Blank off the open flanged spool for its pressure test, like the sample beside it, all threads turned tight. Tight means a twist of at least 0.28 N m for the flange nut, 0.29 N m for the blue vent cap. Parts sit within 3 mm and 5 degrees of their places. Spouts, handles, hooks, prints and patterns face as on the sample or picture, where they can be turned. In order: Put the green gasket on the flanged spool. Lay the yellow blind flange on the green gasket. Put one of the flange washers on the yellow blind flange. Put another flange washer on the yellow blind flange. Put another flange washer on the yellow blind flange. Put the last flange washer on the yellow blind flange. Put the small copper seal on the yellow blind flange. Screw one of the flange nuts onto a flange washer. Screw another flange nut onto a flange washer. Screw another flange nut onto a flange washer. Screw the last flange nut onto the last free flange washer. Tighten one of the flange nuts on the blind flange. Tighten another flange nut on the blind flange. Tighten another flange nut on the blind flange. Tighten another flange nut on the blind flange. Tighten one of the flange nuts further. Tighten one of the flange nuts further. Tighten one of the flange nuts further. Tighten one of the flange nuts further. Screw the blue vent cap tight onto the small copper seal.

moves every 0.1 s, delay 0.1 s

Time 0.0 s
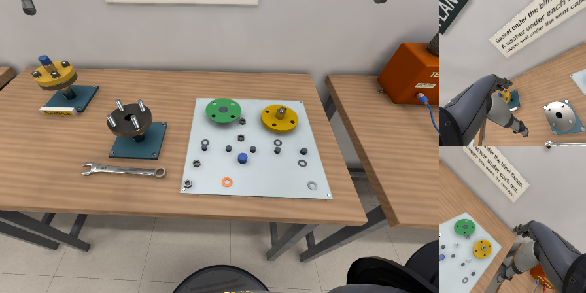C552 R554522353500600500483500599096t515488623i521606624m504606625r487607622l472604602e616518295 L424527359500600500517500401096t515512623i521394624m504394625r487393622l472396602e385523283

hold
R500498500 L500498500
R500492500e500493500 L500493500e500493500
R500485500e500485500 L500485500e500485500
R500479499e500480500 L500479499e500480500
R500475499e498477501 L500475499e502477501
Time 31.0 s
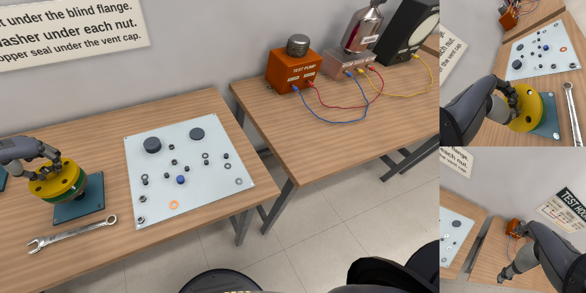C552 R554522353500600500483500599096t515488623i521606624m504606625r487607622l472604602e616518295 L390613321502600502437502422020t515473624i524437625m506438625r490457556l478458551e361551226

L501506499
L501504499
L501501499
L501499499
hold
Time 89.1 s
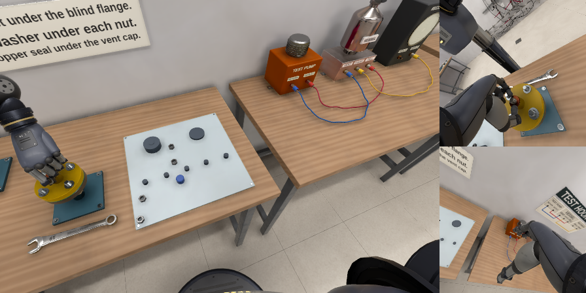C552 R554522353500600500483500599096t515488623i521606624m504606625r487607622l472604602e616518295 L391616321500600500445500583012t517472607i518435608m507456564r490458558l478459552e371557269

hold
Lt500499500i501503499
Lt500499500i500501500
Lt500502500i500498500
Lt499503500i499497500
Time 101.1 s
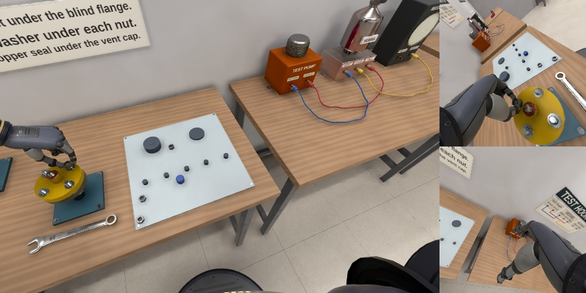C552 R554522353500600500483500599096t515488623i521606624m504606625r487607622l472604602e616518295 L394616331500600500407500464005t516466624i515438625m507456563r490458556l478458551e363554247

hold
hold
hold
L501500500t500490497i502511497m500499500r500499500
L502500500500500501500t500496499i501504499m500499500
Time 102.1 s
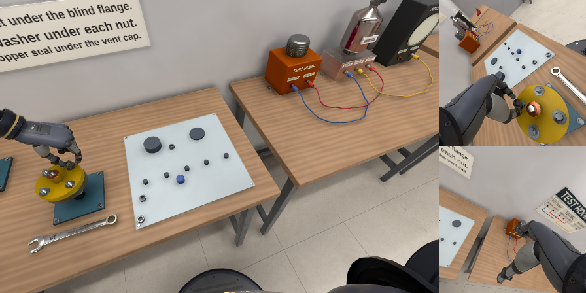C552 R554522353500600500483500599096t515488623i521606624m504606625r487607622l472604602e616518295 L396617334490599496406489468014t516474625i515435625m507456563r490458556l478458551e364554254

L517500510t499506498i500493500m500501507l500501503
L519500503t500504499m500502507r500501507l501502506
L517500495i500499500m499501507l500501504
L512499488t503497499r500500504
L506499483t505496500m500499503r500500502l500500502
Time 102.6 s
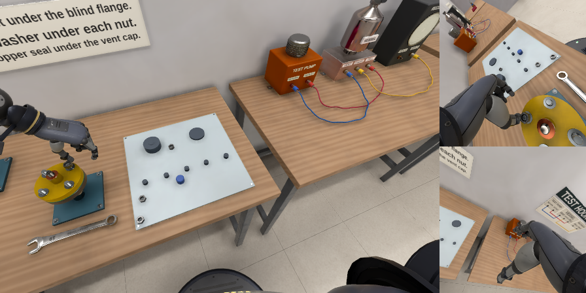C552 R554522353500600500483500599096t515488623i521606624m504606625r487607622l472604602e616518295 L404618335487599496406486469026t509483624i515427625m506457572r490460563l478460557e366553259

L496500482t509498501r500500502
L487501485t508503502r500500502
R498499499 L482501493t505505501l501500501
R498500500 L481502504t501507501
L488502513t498502500
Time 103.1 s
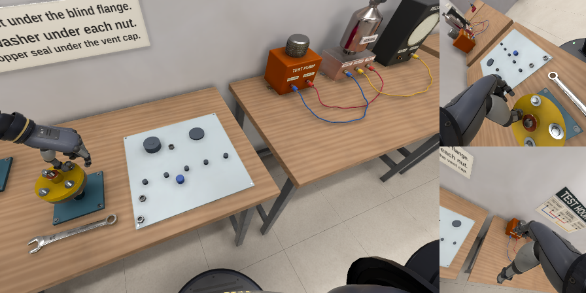C552 R554522353500600500483500599096t515488623i521606624m504606625r487607622l472604602e616518296 L399618330487599495406486469022t519479624i515427625m507457574r490460566l479460559e364553253

L497500516l500501501
L506499515t497499500
L512499512t496496500
L516500504
L516500496t500494500
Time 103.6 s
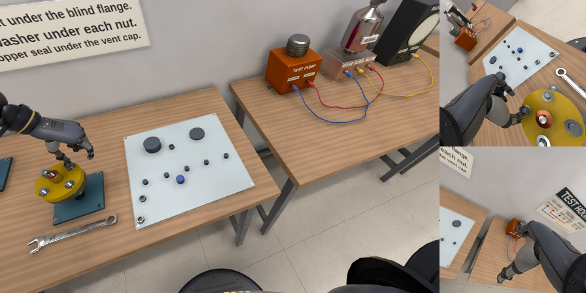C552 R554522353500600500483500599096t515488623i521606624m504606625r487607622l472604602e616518295 L400618337487599495406486469027t513483624i515427625m507457574r490460566l479461560e366554259

L513500488t503494500
L505500482e495496486
L495500482t504500500
L488500488t503502500
L483502496500500500500t502505501
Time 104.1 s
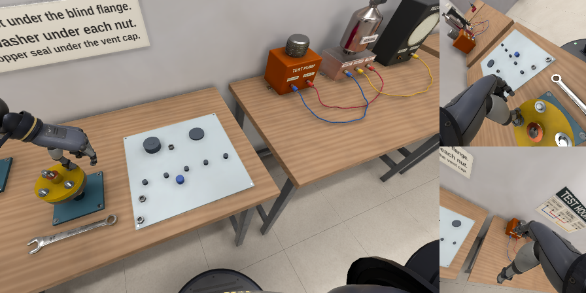C552 R554522353500600500483500599096t515488623i521606624m504606625r487607622l472604602e616518295 L403618330487599496406486469015t515472623i515427625m507457574r490460566l479461560e364553255

L482502504t500509502
L487501512t497510501
L494501517t495508501
L504500517t494504500
L512500513t495500500
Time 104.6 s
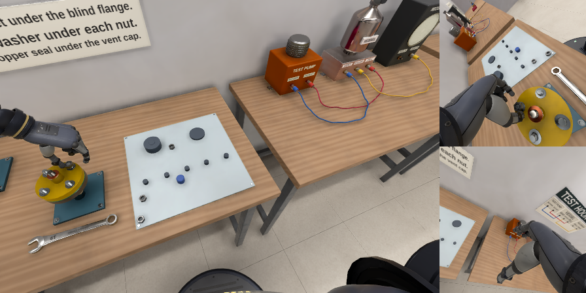C552 R554522353500600500483500599096t515488623i521606624m504606625r487607622l472604602e616518295 L398619334487599495406486469027t517484625i515427625m507457574r490460566l479461560e365554256

L516499504t497498499
L516499495t499496499
L511500488t501496499
L504501483t504496500
L495501483t508498501
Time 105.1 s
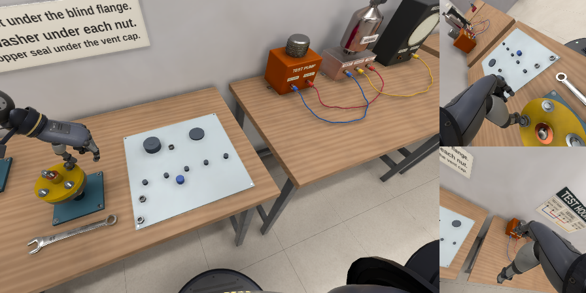C552 R554522353500600500483500599096t515488623i521606624m504606625r487607622l472604602e616518295 L405619334487599496406486469022t508479623i515427625m507457574r490460566l479461560e366554258

L487501486t509502501
L482501493t506506501e497495491
L481502503t502509501e500498500
L486501512t499508501e502500507
L494501517t496506501
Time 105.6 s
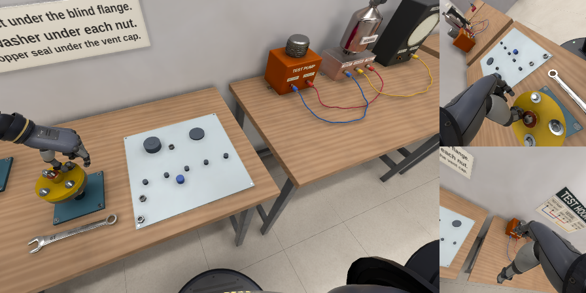C552 R554522353500600500483500599096t515488623i521606624m504606625r487607622l472604602e616518296 L398619331487599496406486469023t520480624i515427625m507457574r490460566l479461560e364553254

L504500516t496502501
L512500512t496499500
L516500503t497497500
L516500495t498493499
L512500488t502492499
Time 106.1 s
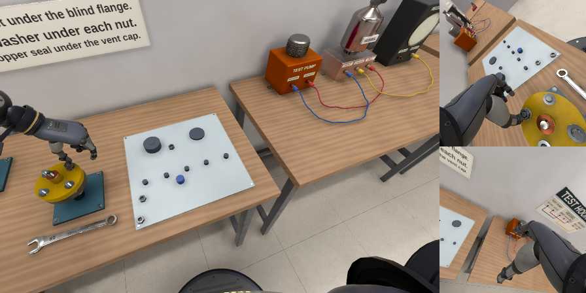C552 R554522353500600500483500599096t515488623i521606624m504606625r487607622l472604602e616518295 L402619336487599496406486469030t511486625i515427625m507457574r490460566l479461560e366554259

L506500483t505492500
L496501482t508496500
L487501485
L482501493t505504501
L481502503t502507501
